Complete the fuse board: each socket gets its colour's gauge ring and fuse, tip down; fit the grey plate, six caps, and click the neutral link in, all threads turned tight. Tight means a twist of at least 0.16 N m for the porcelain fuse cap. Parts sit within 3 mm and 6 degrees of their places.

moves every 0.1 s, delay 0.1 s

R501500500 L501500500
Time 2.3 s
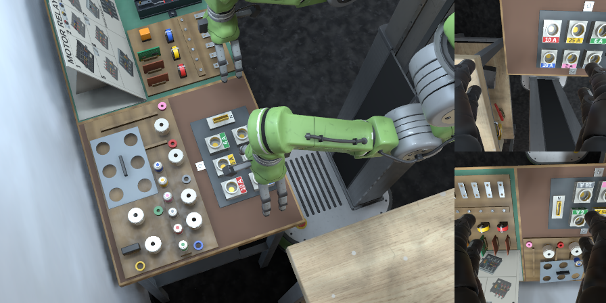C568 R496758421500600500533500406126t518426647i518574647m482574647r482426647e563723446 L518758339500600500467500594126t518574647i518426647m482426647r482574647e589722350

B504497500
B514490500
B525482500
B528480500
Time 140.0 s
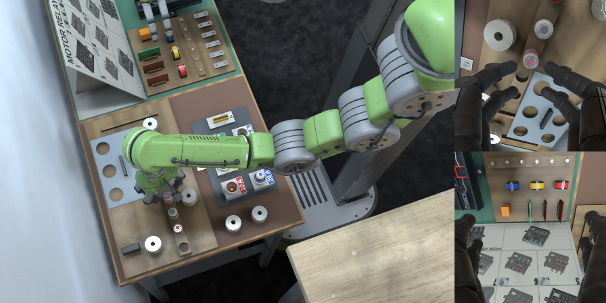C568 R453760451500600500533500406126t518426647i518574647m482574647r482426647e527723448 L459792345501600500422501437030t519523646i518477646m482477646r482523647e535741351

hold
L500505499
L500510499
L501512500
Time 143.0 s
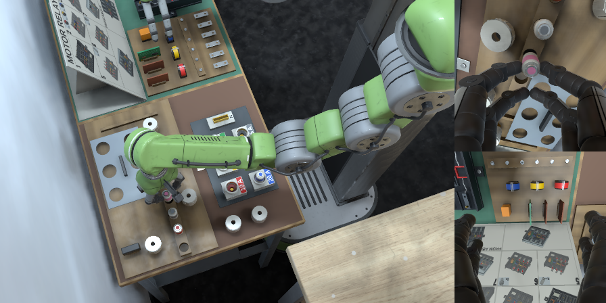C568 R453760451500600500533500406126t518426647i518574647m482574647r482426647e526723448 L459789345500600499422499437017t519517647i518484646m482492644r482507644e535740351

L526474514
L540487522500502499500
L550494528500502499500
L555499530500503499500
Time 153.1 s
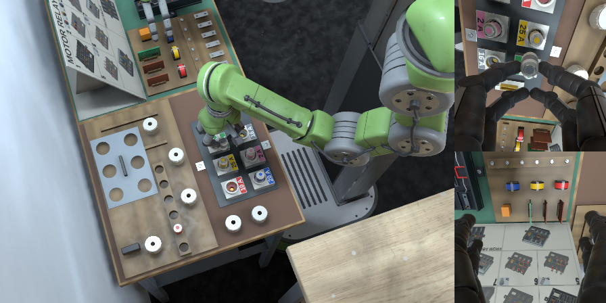C568 R453760451500600500533500406126t518426647i518574647m482574647r482426647e526723448 L499780380498600499412498452017t519516647i518483646m482492644r482507644e568746357

L529519535
L518529521
L508529509
L503523503
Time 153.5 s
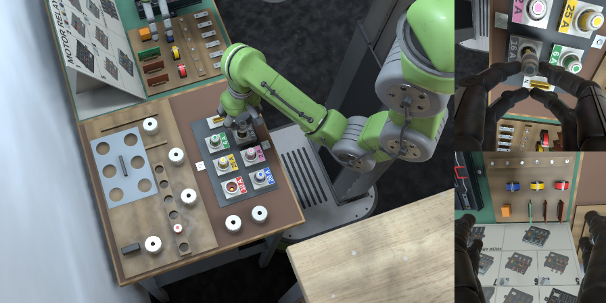C568 R453760451500600500533500406126t518426647i518574647m482574647r482426647e526723448 L507790390499600499412499452017t519516647i518483646m482492644r482507644e572752356

L501512500
hold
hold
L502500500
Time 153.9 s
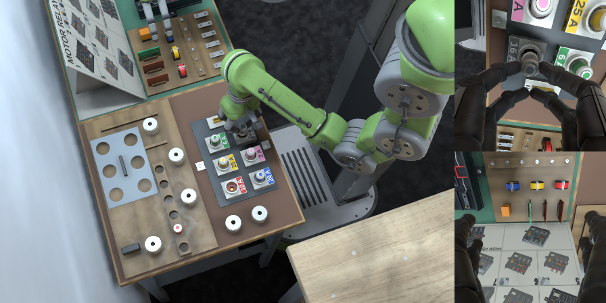C568 R453760451500600500533500406126t518426647i518574647m482574647r482426647e526723448 L507793390499600500412499452017t519516647i518483646m482492644r482507644e573753355

hold
hold
L500500500
L500500500500499500500
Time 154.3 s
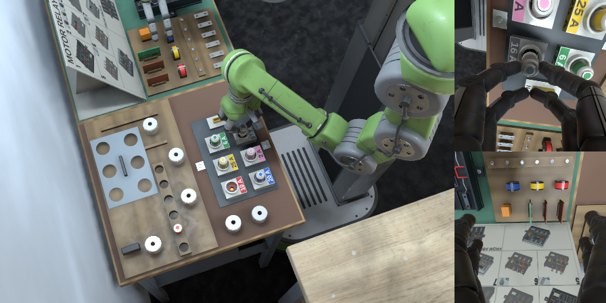C568 R453760451500600500533500406126t518426647i518574647m482574647r482426647e526723448 L507794390499600500412500452017t519516647i518483646m482492644r482507644e573753355

L500501500
L501503500
L502506500
L502507500
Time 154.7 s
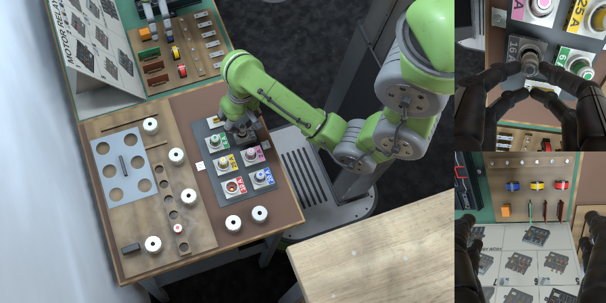C568 R453760451500600500533500406126t518426647i518574647m482574647r482426647e526723448 L507795391500600500413500451017t519516647i518483646m482492644r482507644e573753355

L501506499
L501506499
hold
hold
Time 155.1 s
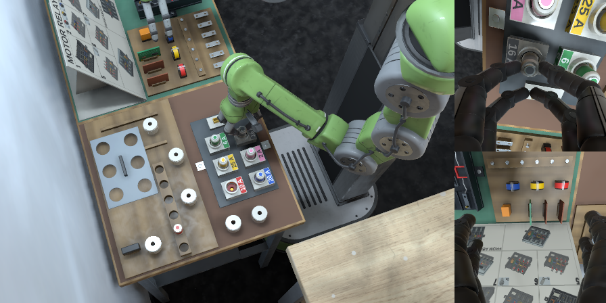C568 R453760451500600500533500406126t518426647i518574647m482574647r482426647e526723448 L507798390500600500413500451017t519516647i518483646m482492644r482507644e573753355

hold
Lt500496498i500507498
Lt500498499i500502499
Lt500501500i500499500m500499500r500501500
Lt500501500m500498500r500502500
Lt500502500i500498500m500497500r500503500
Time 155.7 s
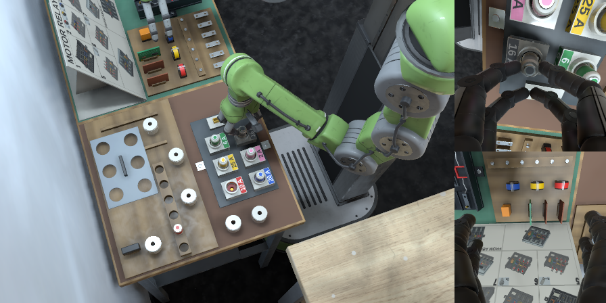C568 R453760451500600500533500406126t518426647i518574647m482574647r482426647e526723448 L507798390500600500413500451019t519517647i518481646m482491644r482508644e573753355

Lt500503500i500498500m500497500r500503500
Lt500506500i500494500m500492501r500508501
Lt500505500i500496500m500491502r500510502
Lt500503500i500498500m500491502r500510502
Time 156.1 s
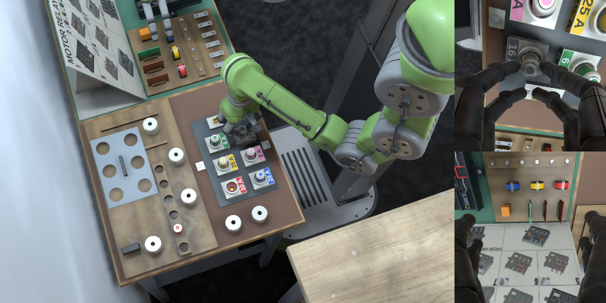C568 R453760451500600500533500406126t518426647i518574647m482574647r482426647e526723448 L507798390500600500413500451027t519521647i518478646m482486644r482513644e573753355

Lm500494502r500507502
Lm500496501
Lr500503501
hold
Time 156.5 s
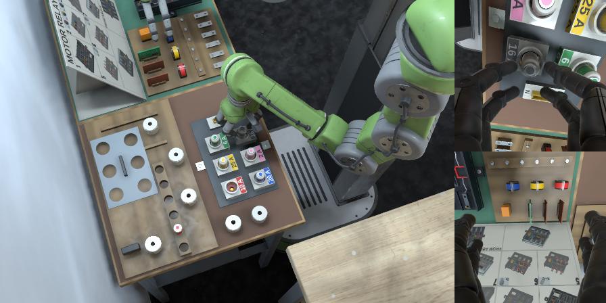C568 R453760451500600500533500406126t518426647i518574647m482574647r482426647e526723448 L507798390500600500413500451030t519523647i518477646m482478646r482522647e573753355

hold
L501491500m500499500
L500482498
L494477489
L487477476
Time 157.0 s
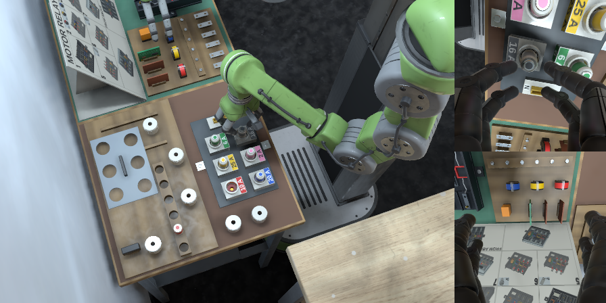C568 R453760451500600500533500406126t518426647i518574647m482574647r482426647e526723448 L506791389499600500413499451030t519523647i518477646m482477646r482523647e572752356

L478483462
L472492450
L468497445
L467499444
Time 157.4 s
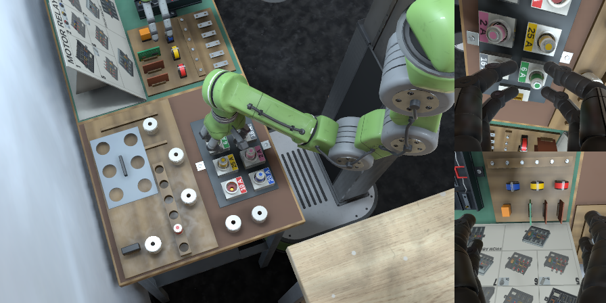C568 R453760451500600500533500406126t518426647i518574647m482574647r482426647e526723448 L494787369500600501413500451030t519523647i518477646m482477646r482523647e566750356

L468500445499500500500
L468499445
L468499444
L468500445
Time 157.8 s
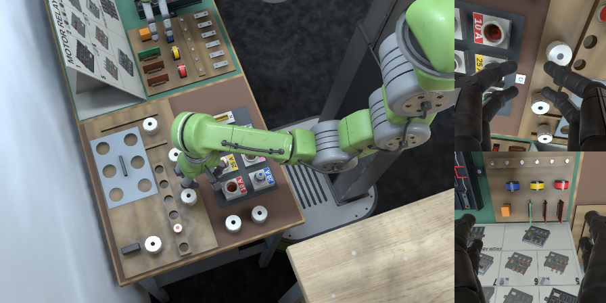C568 R453760451500600500533500406126t518426647i518574647m482574647r482426647e526723448 L480787346501600501413501451030t519523647i518477646m482477646r482523647e553747352

L469504448
L472507453
L481511467
L490512483
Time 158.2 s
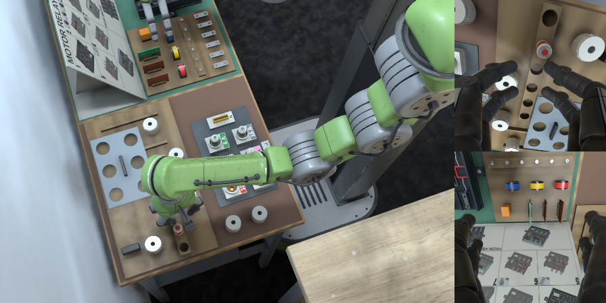C568 R453760451500600500533500406126t518426647i518574647m482574647r482426647e526723448 L468790327501600501413501451030t519523647i518477646m482477646r482523647e541744345

L497508495
L500502499
hold
hold
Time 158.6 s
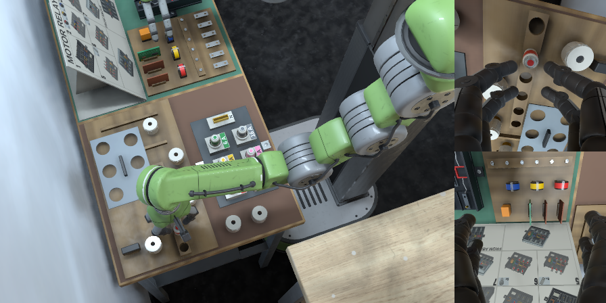C568 R453760451499600500533500406126t518426647i518574647m482574647r482426647e527723448 L467792325500600500413500451030t519523647i518477646m482477646r482523647e541744345

L500505500
L500510500
L501512501
L502512501
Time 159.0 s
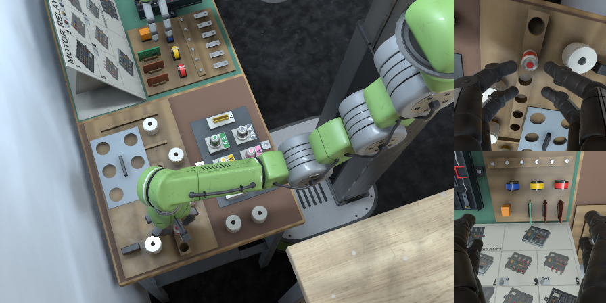C568 R453760451500600500533500406126t518426647i518574647m482574647r482426647e526723448 L467796325500600500413500451030t519523647i518477646m482477646r482523647e541745345

L502509500
L501506500
hold
hold
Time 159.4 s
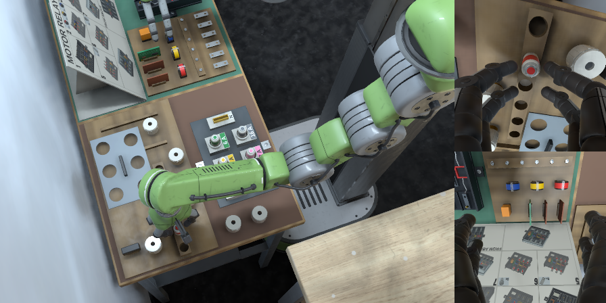C568 R453760451500600500533500406126t518426647i518574647m482574647r482426647e526723448 L467799325500600500413500451030t519523647i518477646m482477646r482523647e541745345

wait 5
L501499500t500495500i500505500m500504500r500495500
hold
Lt500495500m500504500r500494500
Lt500495500i500505500m500504500r500494500
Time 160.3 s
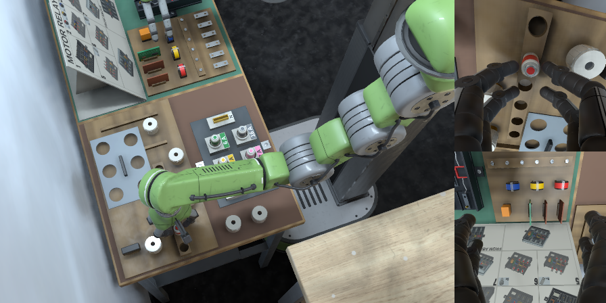C568 R453760451500600500533500406126t518426647i518574647m482574647r482426647e526723448 L467799325500600500413500451022t519519647i518481646m482480646r482519647e541745345

Lt500496500i500505500m500504500
Lt500499500i500501500m500504500
Lt500497499i500503499m500502500r500497499
Lt500494498i500509497m500506498r500493497
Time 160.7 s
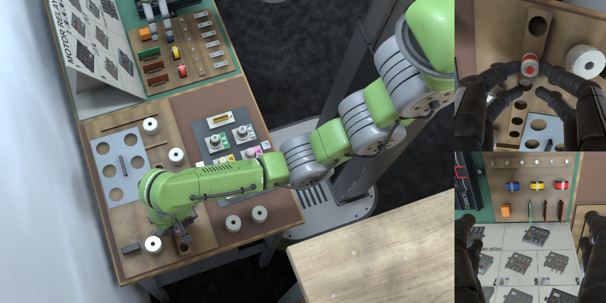C568 R453760451500600500533500406126t518426647i518574647m482574647r482426647e526723448 L467799325500600500413500451019t519517647i518482647m482484646r482514647e541745345

Lr500492497
Lt500493498i500510497m500506498
Lr500496499
hold
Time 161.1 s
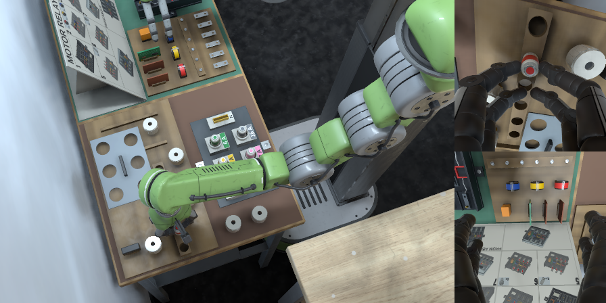C568 R453760451500600500533500406126t518426647i518574647m482574647r482426647e526723448 L467799325500600500413500451017t519516647i518483647m482490644r482507644e541745345

hold
L501492500
L501483500
L502470500
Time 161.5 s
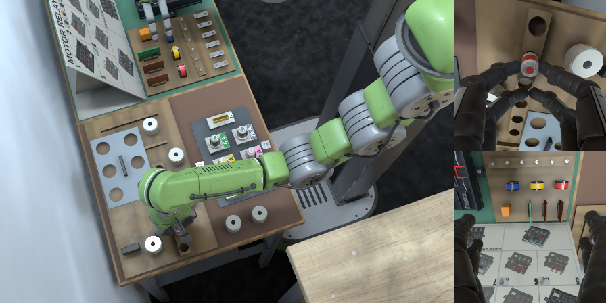C568 R453760451500600500533500406126t518426647i518574647m482574647r482426647e526723448 L467796325500600500413500451017t519516647i518483647m482491644r482506644e541745345

L503461502
L509463508i500509497m500499500r500501500
L518473515t500494498
L530484525i500508497
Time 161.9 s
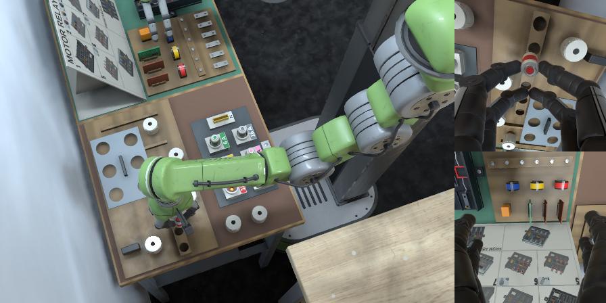C568 R453760451500600500533500406126t518426647i518574647m482574647r482426647e526723448 L471781328499600500413499451017t519516647i518483647m482490644r482506644e543743346

L540493534500501499500i500509497
L546498539
L546501539i500510497m500501500r500499500
L544505536
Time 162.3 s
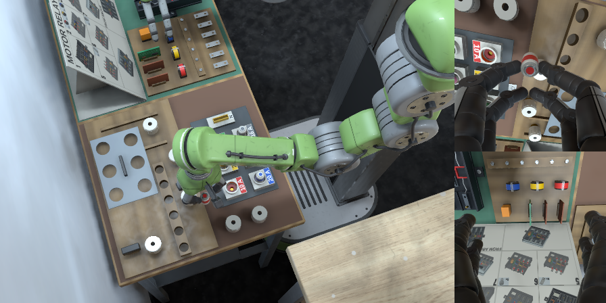C568 R453760451500600500533500406126t518426647i518574647m482574647r482426647e526722448 L489779343499600499412499452017t519516647i518483647m482490644r482507644e561745352

L538511532
L525521521t500493498
L513530510
L505528503i500508497r500501500
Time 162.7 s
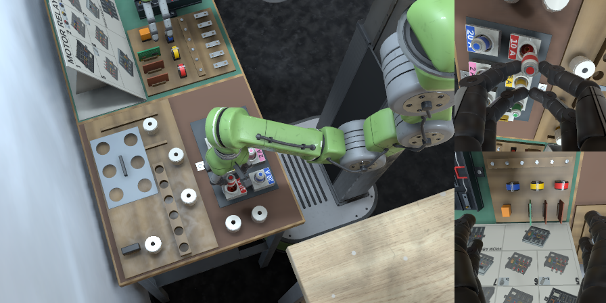C568 R453760451500600500533500406126t518426647i518574647m482574647r482426647e526723448 L500788353500600499412499452017t519516647i518483647m482490644r482506644e573750354

L502520501t500494497m500499500
L501509500t500496498i500506498m500497501r500503501
Li500505498m500496501r500503501
Lt500494498i500508497m500499500r500501500
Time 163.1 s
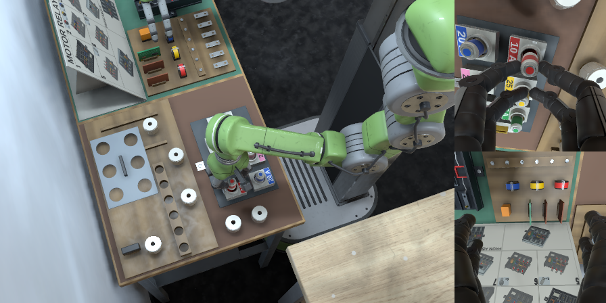C568 R453760451500600500533500406126t518426647i518574647m482574647r482426647e526723448 L500793353500600500412500452017t519516647i518482647m482488645r482508645e574752354

Li500510497m500502499r500498499e506484500
L501500500t500493498m500503499r500497499
hold
hold
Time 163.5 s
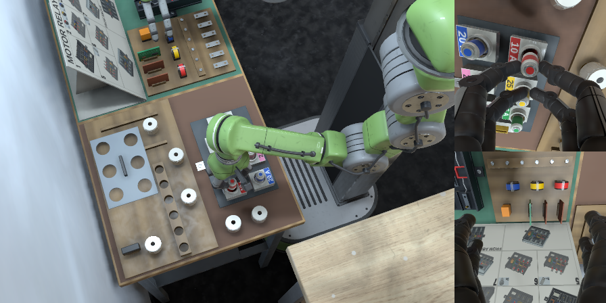C568 R453760451500600500533500406126t518426647i518574647m482574647r482426647e526723448 L500793353500600500412500452017t519516647i518483647m482490644r482506644e574752354

L501500500
L501501500
L501502500
L501504499t500494497i500509497r500501500
L501506499m500499500
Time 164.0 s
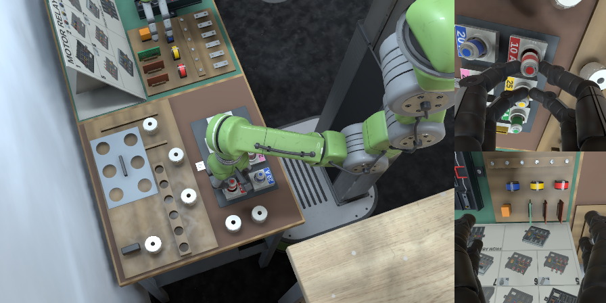C568 R453760451500600500533500406126t518426647i518574647m482574647r482426647e526723448 L500794353500600500412500452017t519516647i518483647m482490644r482506644e574752354

L501507500i500508497
L501506500i500510497m500501500r500499500
L501505500
L501503500500499501500
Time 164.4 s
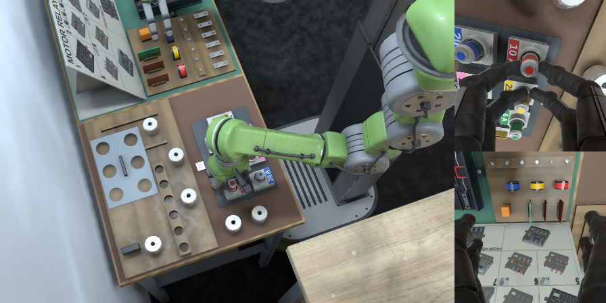C568 R453760451500600500533500406126t518426647i518574647m482574647r482426647e526723448 L500797353500600500412500452017t519516646i518483647m482490644r482506644e575753354

Lt500493498
hold
hold
hold
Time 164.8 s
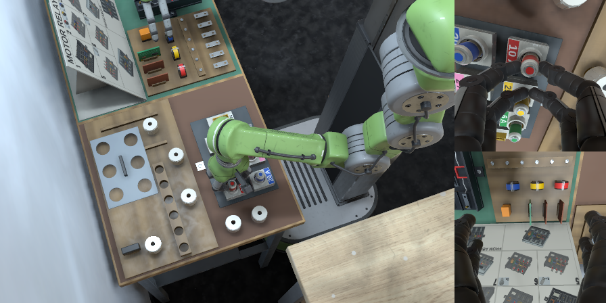C568 R453760451500600500533500406126t518426647i518574647m482574647r482426647e526723448 L500797353500600500413499451017t519516647i518483647m482491644r482506644e575753354

Lt500495499i500507498
Lt500498499i500503499
Lt500501500i500499500m500499500r500501500
Lt500501500m500498500r500502500
Lt500502500i500498500m500497500r500503500
